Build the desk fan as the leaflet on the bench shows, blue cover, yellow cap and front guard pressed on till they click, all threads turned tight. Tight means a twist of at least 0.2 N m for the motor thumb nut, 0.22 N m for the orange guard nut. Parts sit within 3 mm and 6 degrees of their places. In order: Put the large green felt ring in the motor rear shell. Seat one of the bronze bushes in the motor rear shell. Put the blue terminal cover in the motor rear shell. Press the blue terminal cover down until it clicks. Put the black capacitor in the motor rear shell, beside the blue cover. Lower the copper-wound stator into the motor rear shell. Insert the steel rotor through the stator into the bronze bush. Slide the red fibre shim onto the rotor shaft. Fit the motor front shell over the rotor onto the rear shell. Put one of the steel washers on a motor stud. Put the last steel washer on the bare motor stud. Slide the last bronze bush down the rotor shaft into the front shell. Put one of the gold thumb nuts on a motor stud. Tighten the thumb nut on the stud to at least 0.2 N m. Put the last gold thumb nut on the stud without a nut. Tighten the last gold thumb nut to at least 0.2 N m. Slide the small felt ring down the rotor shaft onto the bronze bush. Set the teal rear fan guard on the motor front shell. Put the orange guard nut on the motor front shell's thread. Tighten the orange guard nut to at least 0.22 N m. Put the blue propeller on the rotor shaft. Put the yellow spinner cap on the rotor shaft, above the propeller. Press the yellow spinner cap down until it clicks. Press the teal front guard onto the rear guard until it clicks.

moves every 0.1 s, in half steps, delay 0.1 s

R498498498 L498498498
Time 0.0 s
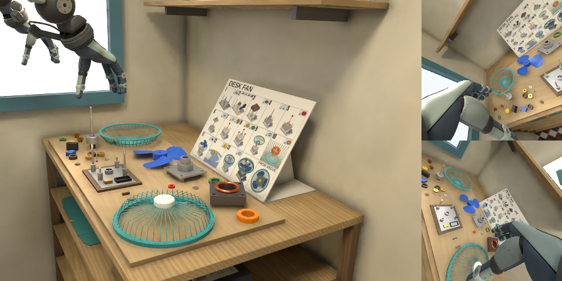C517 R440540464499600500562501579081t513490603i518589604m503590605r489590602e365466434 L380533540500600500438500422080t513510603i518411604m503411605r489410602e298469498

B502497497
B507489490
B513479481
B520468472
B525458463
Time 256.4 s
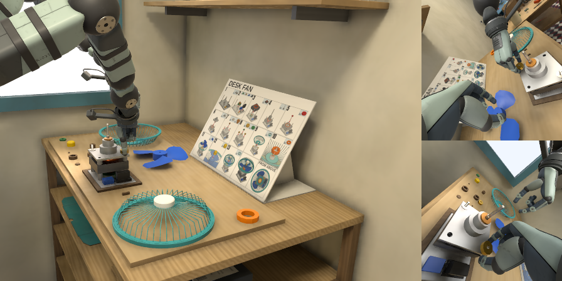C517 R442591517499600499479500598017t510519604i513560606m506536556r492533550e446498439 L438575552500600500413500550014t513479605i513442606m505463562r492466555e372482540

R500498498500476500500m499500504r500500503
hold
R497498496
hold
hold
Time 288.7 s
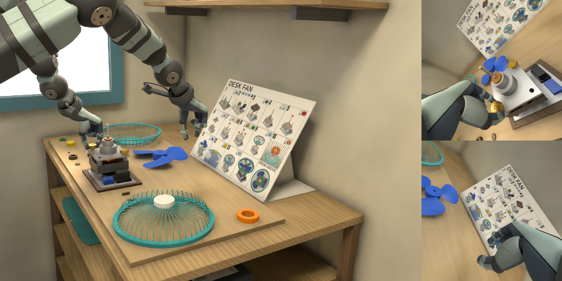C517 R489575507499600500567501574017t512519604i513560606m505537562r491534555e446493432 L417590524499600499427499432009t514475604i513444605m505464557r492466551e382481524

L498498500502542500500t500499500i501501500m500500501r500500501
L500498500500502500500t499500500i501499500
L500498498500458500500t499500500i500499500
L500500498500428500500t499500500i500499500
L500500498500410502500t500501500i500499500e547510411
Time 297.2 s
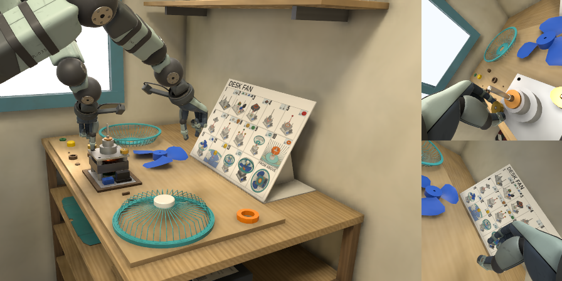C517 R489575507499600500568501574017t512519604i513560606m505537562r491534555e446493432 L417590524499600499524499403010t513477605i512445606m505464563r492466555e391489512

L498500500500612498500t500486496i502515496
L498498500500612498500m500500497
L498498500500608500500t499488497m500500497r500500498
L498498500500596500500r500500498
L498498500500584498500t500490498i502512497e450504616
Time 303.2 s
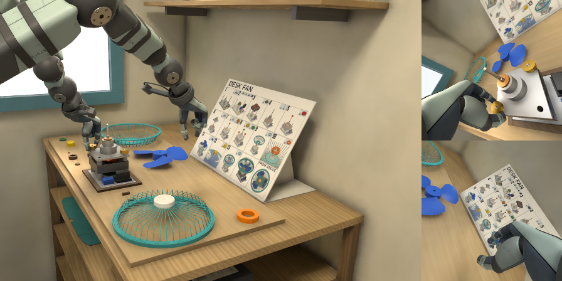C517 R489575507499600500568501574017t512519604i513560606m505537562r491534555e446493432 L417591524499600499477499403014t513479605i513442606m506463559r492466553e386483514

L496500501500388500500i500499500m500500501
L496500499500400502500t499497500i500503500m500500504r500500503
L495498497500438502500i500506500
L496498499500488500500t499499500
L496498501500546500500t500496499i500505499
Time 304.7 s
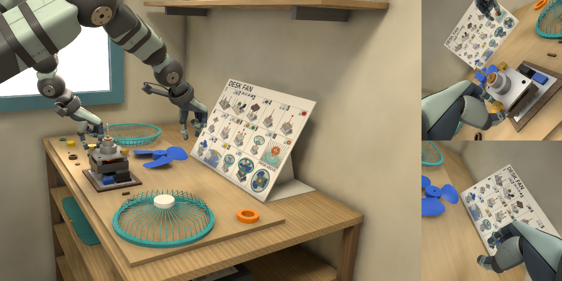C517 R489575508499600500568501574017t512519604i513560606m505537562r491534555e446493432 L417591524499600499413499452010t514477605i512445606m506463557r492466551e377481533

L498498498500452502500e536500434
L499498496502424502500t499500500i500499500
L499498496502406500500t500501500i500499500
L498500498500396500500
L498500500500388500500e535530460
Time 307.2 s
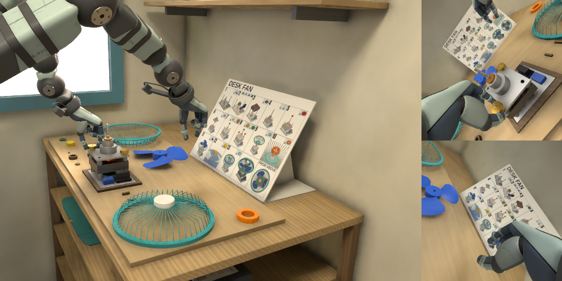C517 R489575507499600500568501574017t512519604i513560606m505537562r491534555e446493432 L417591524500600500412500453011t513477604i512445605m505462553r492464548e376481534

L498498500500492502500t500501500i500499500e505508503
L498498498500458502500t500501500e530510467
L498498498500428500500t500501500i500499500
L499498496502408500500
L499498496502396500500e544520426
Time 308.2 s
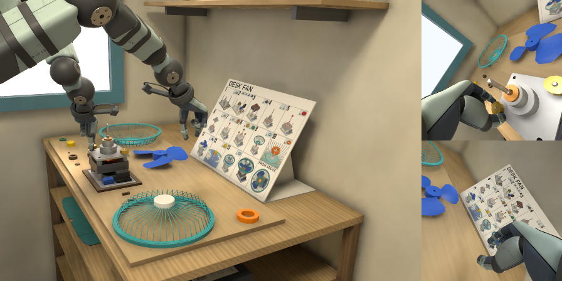C517 R489575507499600500568501574017t512519604i513560606m505537562r491534555e446493432 L417591524500600499528499404014t513479605i512442606m505463555r492465549e391488514

L498498498500460500500t500494500i501507500
L496498501500518500500t500495500i500502499
L496500501500574500500t501497499i501507498
L496500501500606500500t501492498i502512497m500500498r500500498
L496498501500612500500t501487496i503515496
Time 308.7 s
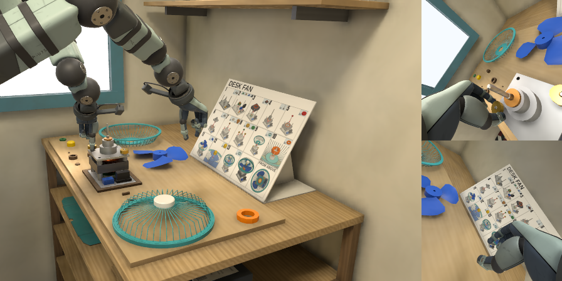C517 R489575507499600500568501574017t512519604i513560606m505537562r491534555e446493432 L417591524499600499522499402010t513477605i512445606m505464563r492466556e392490514

L498498500500612500500t500487496m500500497r500500497
L500500500500612500500m500500497
L500498500500606498500r500500498
L498498500498594498500m500500497r500500498
L498498500500582498500
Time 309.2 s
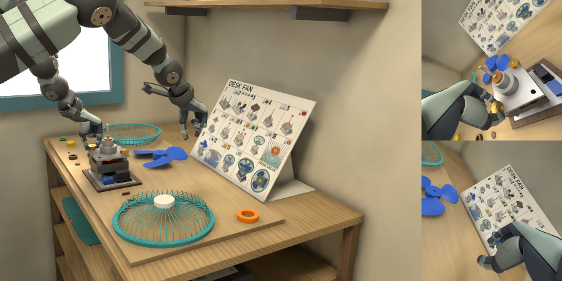C517 R489575507499600500567501574017t512519604i513560606m505537562r491534555e446493432 L417591524499600500430499428009t513476604i514445606m505464558r492466552e383481521

L500498500502552498500m500500497r500500498
hold
Lm500500498r500500498
hold
L498498498t500491498i500510497
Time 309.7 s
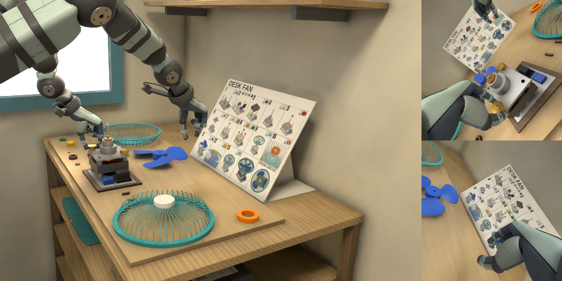C517 R489575507499600500568501574017t512519604i513560606m505537562r491534555e446493432 L417591524500600500412500453009t513477604i514446606m505463555r492466549e376482535

L498498498498502500500t500497499i500504499
L498498498498496500500t501500500i501500500m500500501r500500501
L498498498500466502500t501501500i501499500
L498498498500436502500
L499498496502416500500t500501500i500499500
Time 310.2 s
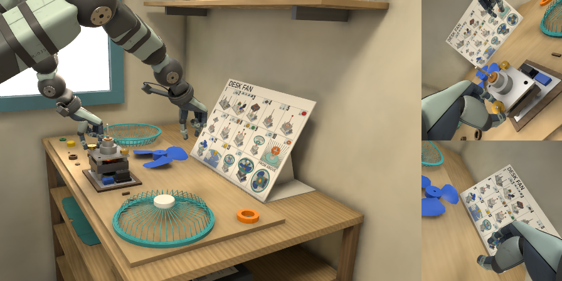C517 R489575508499600500567501574017t512519604i513560606m505537562r491534555e446493432 L417591524499600499420499439012t513478605i514444606m505463555r492466549e377481531

L497500496502400500500t500503500i500498500e546518423
L498500498500390500500i500498500
L496500501500388500500
L496500501500388500500t500499500i500499500m500500501r500500501
L496498499500388500500i499499499m500500504r500500503
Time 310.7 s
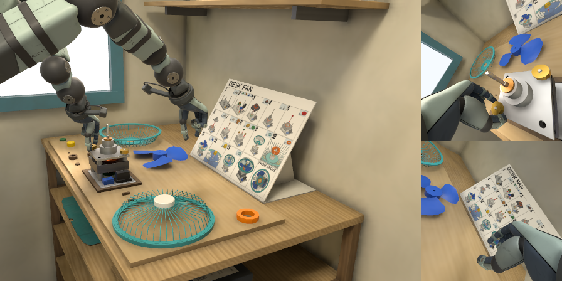C517 R489575507499600500568501574017t512519604i513560606m505537562r491534555e446493432 L417591524499600499502499400016t513481605i514442606m505463555r492466550e388485513

L496498499500406500500t500496500i499505499m500500507r500500506
L496500499500446502500t499495500i499507500
L496500501500498502500t499495500i499505500
L496500501500558500500t500498500i500499500
L496498499500598498500t500496499i501506498
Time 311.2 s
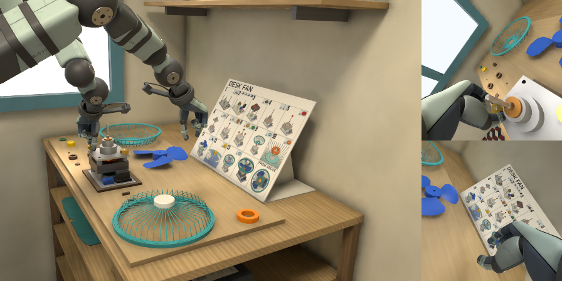C517 R490575507499600500568501574017t512519604i513560606m505537562r491534555e446493432 L418591524499600499546499411011t513477605i512444606m505464562r492466556e393491513

L496498501500612498500t500491498i502511497m500500498r500500498e471464506
L496498501500612500500t499488496i502515495m500500497
L498498500500612500500i502514496r500500497
L498498500500608500500t499487496i502514496m500500497
L498498500500598498500r500500498
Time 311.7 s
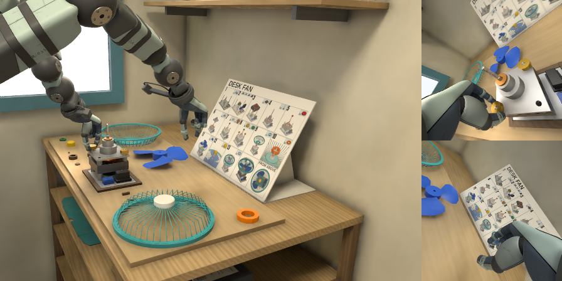C517 R489575507499600500568501574017t512519604i513560606m505537562r491534555e446493432 L417591524499600500449499414009t514477604i513445605m505463560r492466553e385482515

L498498500500590498500m500500497r500500498e450502618
L498498500500562498500
Lt500488497m500500497r500500498
L498496500500506500500
Lm500500498r500500498
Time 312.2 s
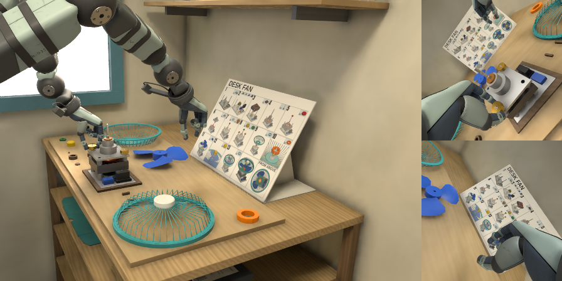C517 R489575508499600500568501574017t512519604i513560606m505537562r491534555e446493432 L417591524500600500412500453010t514477604i513446606m506463555r492466550e376482535

hold
Lm500499498r500499498
hold
L496498501
hold
L496498501500500502500t499487496r500499499
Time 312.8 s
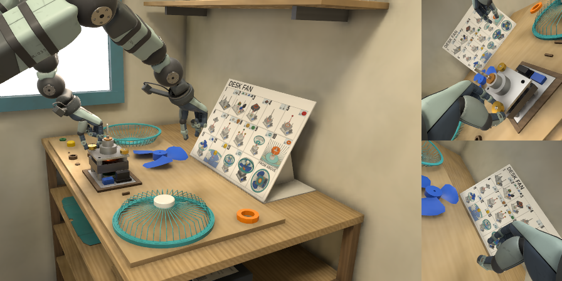C517 R489575507499600500568501574017t512519604i513560606m505537562r491534555e446493432 L417591524500600500412500453010t514477605i513446606m506462553r492465548e375482536

hold
hold
Lt499492498i501509498
L496498501500496500500t500498500i501502500
L496498501500468500500t500501500i500499500
L496498501500436500500
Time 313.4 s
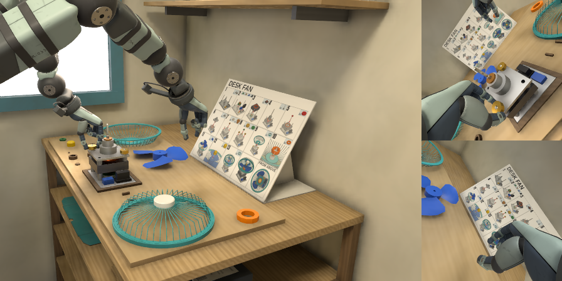C517 R489575507499600500568501574017t512519604i513560606m505537562r491534555e446493432 L417591524499600499414499450011t514478605i513445606m506462553r492464547e376481535

L498498498502414500500t500501500
L499498496502400500500t500501500i500499500
L499498496500392500500t500502500i500498500
L498500498500388500500
L496500501500388500500m500500501r500501501e535540491
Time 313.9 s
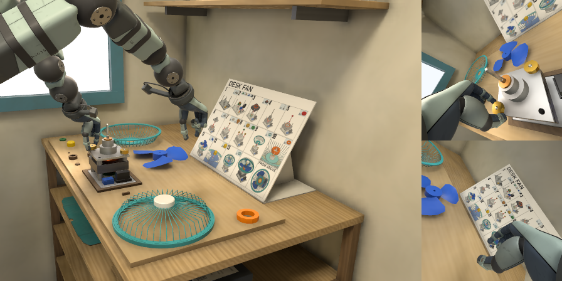C517 R489575507499600500568501574017t512519604i513560606m505537562r491534555e446493432 L417590524499600499481499402015t514480605i513443606m506462553r492464547e386483513

L496500499500388500500t499499500m500501505r500501504
L496500499500404500500t499496500i500505500m500501510r500502509
L496500499500446502500t499494500i500507500
L496498501500500502500t500494500i501507500
L494498501500558500500t500497499i501505498r500500501
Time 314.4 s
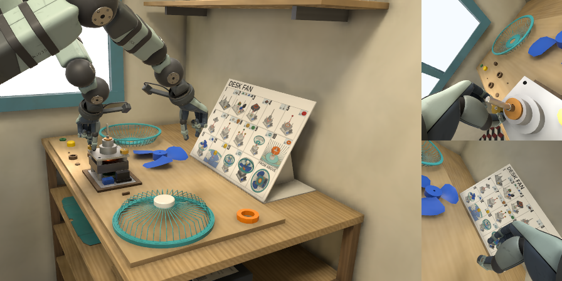C517 R490575507499600500568501574017t512519604i513560606m505537562r491534555e446493432 L417590524500600499553499415011t513478605i512445606m506464562r492466555e393491513

L494500501500598498500t500492498i501509497m500500499r500500499
L496500501500612500500t500487496i502513496m500500497r500500497
L498498500500612500500t500486496i502513496
L498498500498612500500m500500497r500500497e467472541
L496498501498608500500m500500497
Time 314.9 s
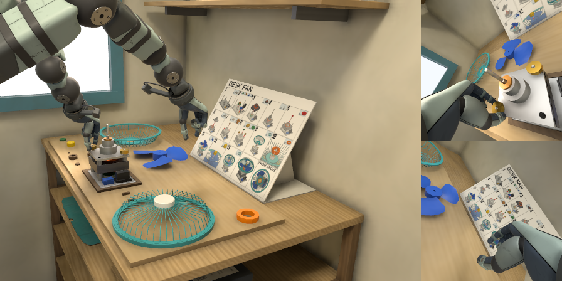C517 R489575507499600500568501574017t512519604i513560606m505537562r491534555e446493432 L417591524499600500468499405010t514477605i513446606m506463560r492466553e387483512

L496498501500600498500r500500498
L496498501500590498500t498488497m500500497r500500498
L498498500500562498500
Lm500500497r500500498
L498498500500506500500
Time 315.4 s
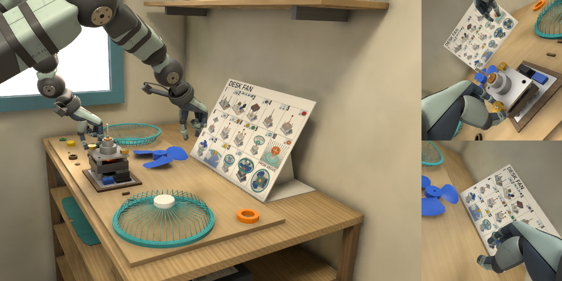C517 R489575508499600500568501574017t512519604i513560606m505537562r491534555e446493432 L417590524500600500412500452010t515477605i513446606m506463556r492466550e376480533

L498498498
Lt496489497i502513496m500500499r500499499
Lt498495499i501506499
Lt501500500i500499500m500500501r500500501
L498500498t500501500m500500501r500501501
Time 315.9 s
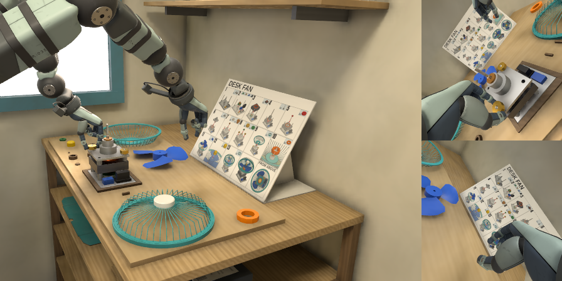C517 R489575507499600500568501574017t512519604i513560606m505537562r491534555e446493432 L417590524499600500412499453011t515477605i512445606m506463554r492465548e375481534

L498500498500496500500
L498500500500472500500t499501500i500500499
L498500498500440500500t499502500i500499500e542500422
L499498496500418500500t499505500i500495500m500500501r500500501
L499498496502406500500t498504500i500496500m500500504r500500503
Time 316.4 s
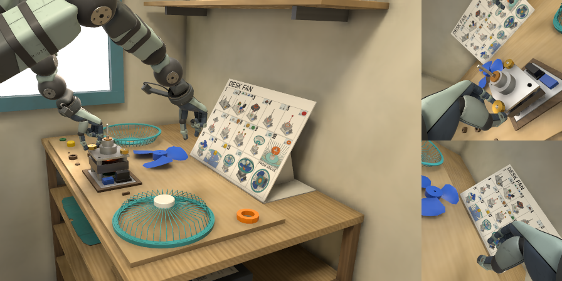C517 R489575508499600500567501574017t512519604i513560606m505537562r491534555e446493432 L417591524499600499429499430014t515480605i512443606m506463555r492466549e380480526

L498498498502398500500t498501500m499500505r500500504
L496500501500394500500m499500505r500500504
L496500501500394500500m500500502r500500503
L498500500500394500500i500501500m500500502
L498498498500406500500m500500502r500500501
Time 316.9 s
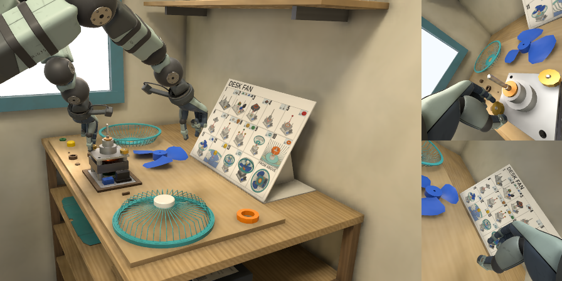C517 R489575507499600500568501574017t512519604i513560606m505537562r491534555e446493432 L417591524500600499515499401018t513482605i512440606m505463560r492467554e389486511

L496498499500444500500
Lt499499500
hold
hold
L496502499
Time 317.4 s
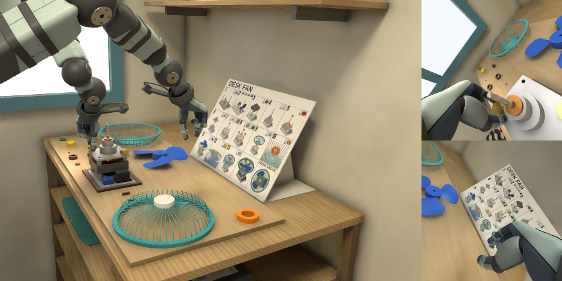C517 R489575507499600500568501574017t512519604i513560606m505537562r491534555e446493432 L417590524500600499547499412016t513481605i513440606m505463562r492467555e392490512

L494504499t500497500i500503500
Lt500494500i500506500
Lt500494500i500506500
Lt500499500i500506500
Lt500496499i500503499
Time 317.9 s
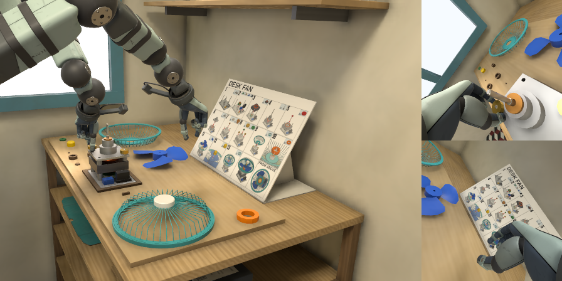C517 R489575507499600500568501574017t512519604i513560606m505537562r491534555e446493432 L417591524500600499547499412011t512478605i512445606m505463562r492467555e392490512

Lt501483495i502514495m500500499r500500499
Lt503471489i505525489m500500497r500500498
Lt505464482i507532483r500500497
Lt505465483m500500497
L500498502500500500500t507467484m500500497r500500498
Lr500500498
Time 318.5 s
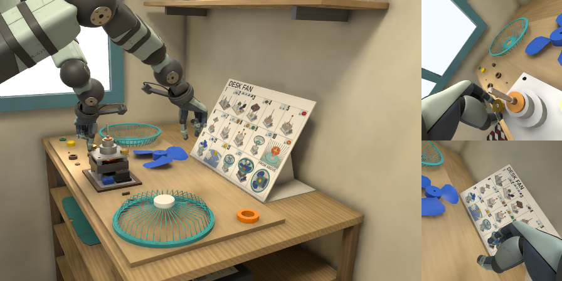C517 R489575507499600500568501574017t512519604i513560606m505537562r491534555e446493432 L416591523500600499547499412005t509473604i513448605m505463558r492466552e392490512

Lt509468484m500500497r500500498
hold
L503498504500502498500m500500498r500500498
L503498504500516498500t510468484m500500498
L503498504500530498500e496494501
L502498502500536500500m500499498r500499499
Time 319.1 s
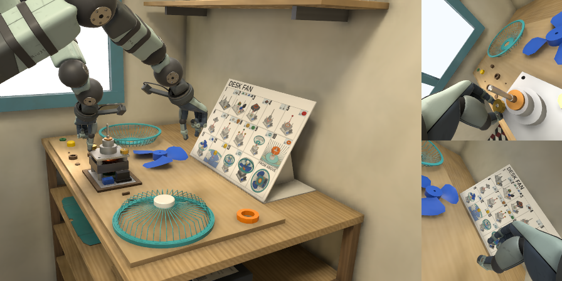C517 R489575507499600500568501574017t512519604i513560606m505537562r491534555e446493432 L416591524499600499540499409005t510473604i513448605m505463554r492466549e392490512

L503498504500538498500
L505498503502540498500
L505498503502540498500
L507498503500538498500r500499499
L507498503500538498500
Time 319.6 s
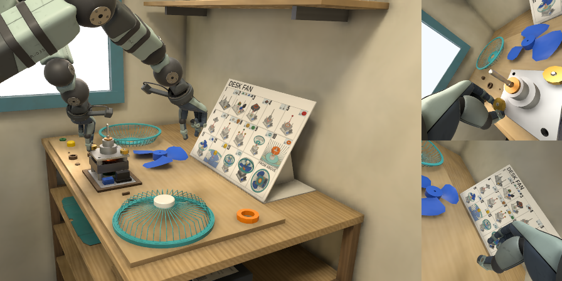C517 R489575507499600500568501574017t512519604i513560606m505537562r491534555e446494433 L415591524499600499507499400006t514474604i513448605m505462553r492465548e390487511

L507498503500540498500
L506498501500540498500
L508498500500538498500
L508498500500538498500t502468484r499499500
L508498498500540498500
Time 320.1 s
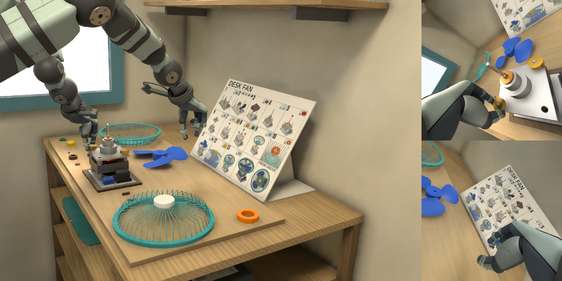C517 R489575507499600500567501574017t512519604i513560606m505537562r491534555e446494433 L415591524498600499473499404006t516474604i513448605m505462553r492464547e387483513

L508498498500540498500
L507498496499540496500
L507498496499540496500
L509498494500540498500
L509498494500538498500
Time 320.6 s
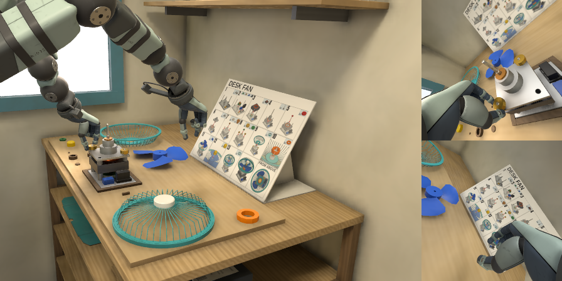C517 R489575508499600500567501574017t512519604i513560606m505537562r491534555e446494433 L416591525499600500442499419006t516474604i513448605m505462553r491464547e384481517

L507498493500524498500
L507498493500510498500t499468484
hold
Lt506476487i506526485
Lt506486492i505524486
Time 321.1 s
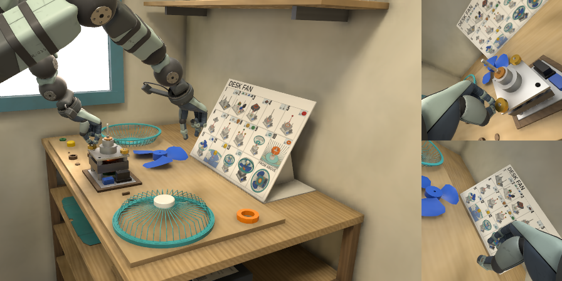C517 R489575508499600500567501574017t512519604i513560606m505537562r491534555e446493433 L416591527499600501432500427000t509456597i514456602m505462552r491464547e382481521

L498496492502500500500t507486493
Li505524485
Lt508486492i505524485
Lt508486492
Li505523486
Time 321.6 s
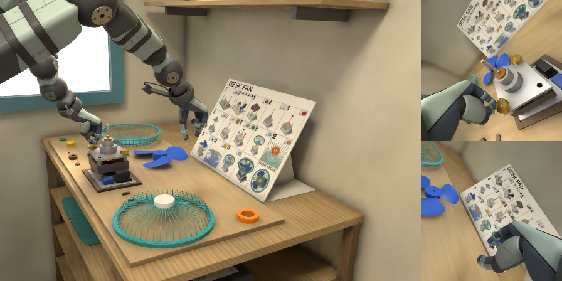C517 R489575508499600500568501574017t512519604i513560606m505537562r491534555e446493432 L416591527499600502432501427000t508454597i515458602m505462552r491464547e382481521

Lt507496498i503513493m500501502r501501502
Lt505514505i499495501m500503505r501501504
Lt505526506i499483503m500501506r501503506
Lt504524505i499484503r500502506
Lt504522503i499487501m500500503
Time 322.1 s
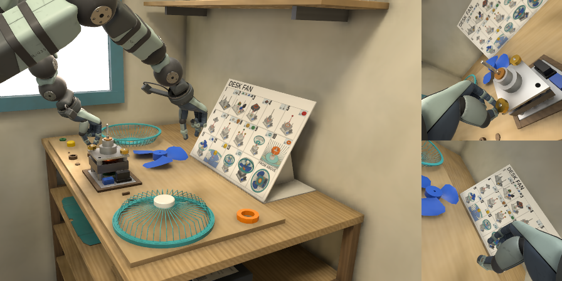C517 R489575507499600500568501574017t512519604i513560606m505537562r491534555e446493432 L416591527499600502432501427000t509467601i513448605m506464558r492466552e382480521

Lt506516502i500495500m500500502
Lt502505501m500500502
Lt500498501i499501500m500500503r500500501
hold
Li500501500
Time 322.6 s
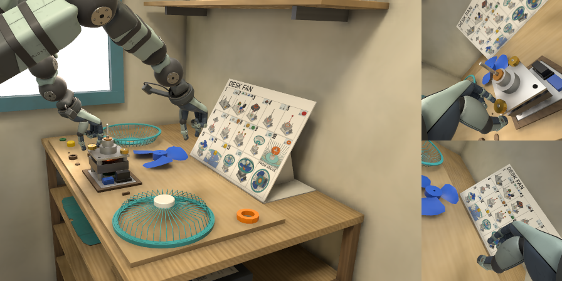C517 R489575507499600500568501574017t512519604i513560606m505537562r491534555e446493432 L416591526499600501432500427019t513484605i513440606m506464562r492467555e382480520

Lt500498500
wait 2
L499500494496462499500
L502500487496420499500
L502498487500402500500
L498498492502402500500e534534485
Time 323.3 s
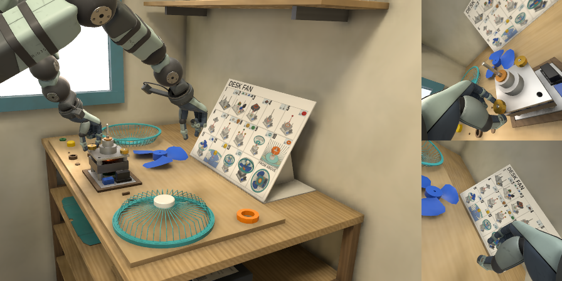C517 R489575508499600500567501574017t512519604i513560606m505537562r491534555e446493432 L417591525499600499454499411016t513481605i513440606m506464562r492467556e385482515

L498498498500404500500e534544516
L496500503500410500500
L494500501500442500500
hold
hold
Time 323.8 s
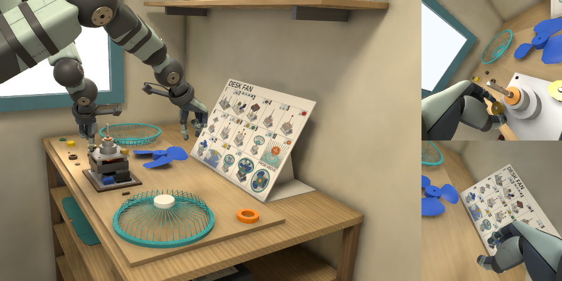C517 R490575508499600500568501574017t512519604i513560606m505537562r491534555e446493432 L417591524500600499530499405016t513481605i513440606m506464562r492467556e392490514

hold
hold
L500500502500500500500
hold
L500500502
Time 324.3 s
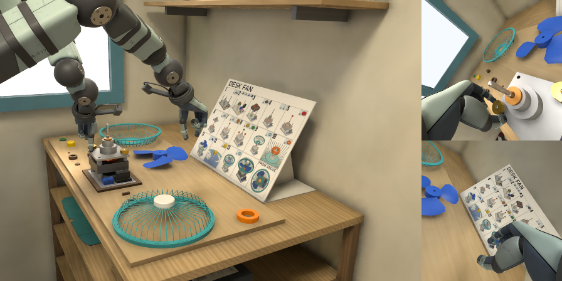C517 R489575507499600500568501574017t512519604i513560606m505537562r491534555e446493432 L417591524500600499531499405016t513481605i513440606m506464562r492467556e392490514

Lt500497500i500503500
L498498502t500494500i500506500
Lt500494500i500506500
Lt500499500i500507500
Lt501491498i501508498
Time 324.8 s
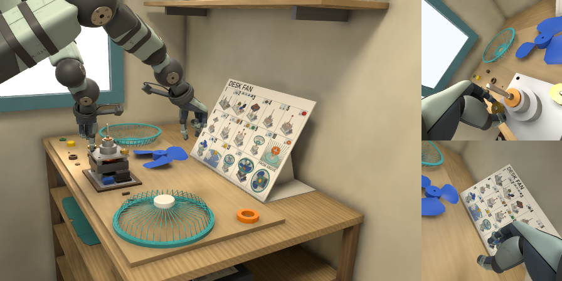C517 R489575507499600500568501574017t512519604i513560606m505537562r491534555e446493432 L417591524500600499531499405012t513479605i513445606m506464562r492467556e392490514

Lt502478492i503520492m500500498r500500498
Lt504467486i506529485m500500497
Lt503475491i504521491r500500497
Lt504475491i504521491m500500497
Lt504477492i501520492m500500497r500500498
Lt504475491i497521491r500500498
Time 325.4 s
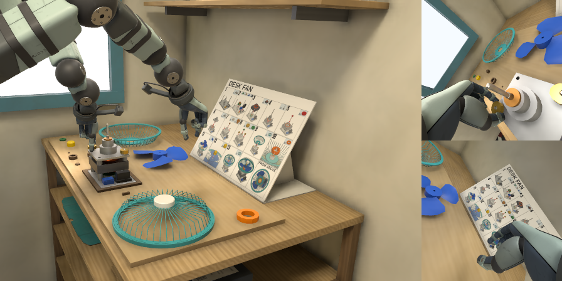C517 R489575507499600500568501574017t512519604i513560606m505537562r491534555e446493432 L417591524499600499531499405008t512477605i520448606m506464559r492467553e392490514

Lt504477492i499520492m500500497r500500498
Lt506475491i503521491r500500498
L494498499500502500500t507470488i504526488m500500497r500500498
L494498499500514500500t507467485i505528485r500499498
L494498499500528500500t508464483i507531483m500499498r500499498
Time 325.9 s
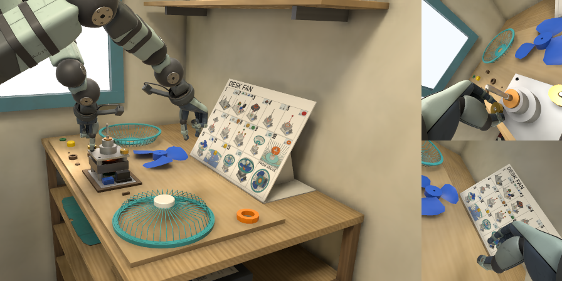C517 R490575507499600500568501574017t512519604i513560606m505537562r491534555e446493432 L418591524500600499530499405009t511477605i513448605m506464555r492466550e392490514

L494498501500536500500
L496498501500538500500t506465483r500499499
L496498501500538500500
L496498501500538500500
L496498501500538500500t500472488i505525488m500499499r500499499
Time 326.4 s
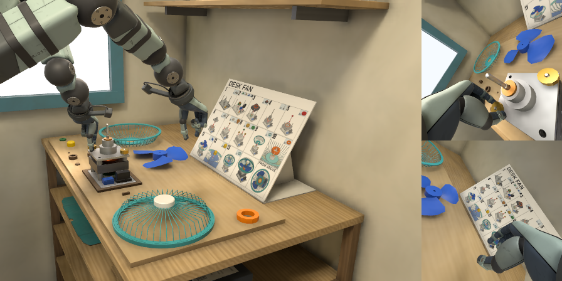C517 R489575507499600500568501574017t512519604i513560606m505537562r491534555e446493432 L417591524500600500500500400009t516477605i513448605m506463553r492465548e389487513

L498498500500538500500t497480493i503517493
L498498500500538500500t495483495i503514495
L498498500500538498500t494480493i503518493
L498498500500538498500t494477491i504522490
L498498500500538500500t494474489i505526488
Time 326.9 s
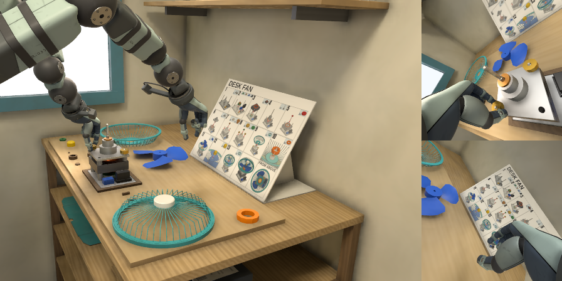C517 R489575507499600500567501574017t512519604i513560606m505537562r491534555e446493432 L417591524500600500466500406009t520476604i513447605m506462552r492464547e387484515

L498498500500538500500t494471488i506529486
L498498500500536500500t494468485i505531483
L498498500500528500500t494467484i507532482e489500535
L498498500500520500500
L498498500500516500500t493468484i507533482
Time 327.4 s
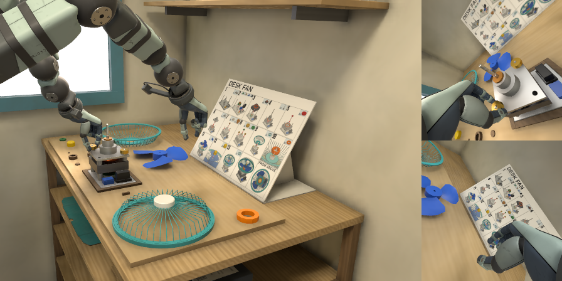C517 R489575507499600500568501574017t512519604i513560606m505537562r491534555e446493432 L417591524499600500439500421008t520475604i513447605m506462552r492464547e384482521

L498498500500514498500
L498498500500512498500
L498498500498512500500t491468484
L500498500498514500500
L498498500500514500500
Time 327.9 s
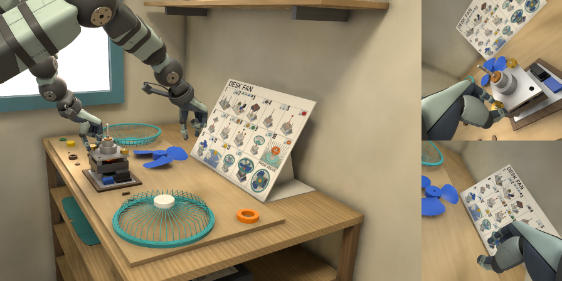C517 R489575507499600500568501574017t512519604i513560606m505537562r491534555e446493432 L417591524500600500430500429008t520475604i513447605m506462552r492464547e382482525

L498498500500514500500
L498498500500514500500t489468484i506533481
L498498500500514500500
L498498500500514500500
hold
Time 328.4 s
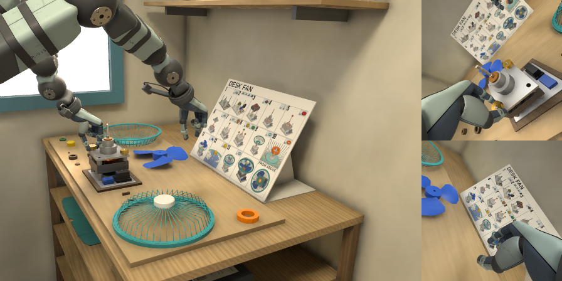C517 R489575507499600500568501574017t512519604i513560606m505537562r491534555e446493432 L417591525499600500422499437008t520475604i513447605m506462552r492464547e380482529

hold
Lt488467483i506534480
hold
L498498500t492473488i505527487
L498498500t497491498i502510497
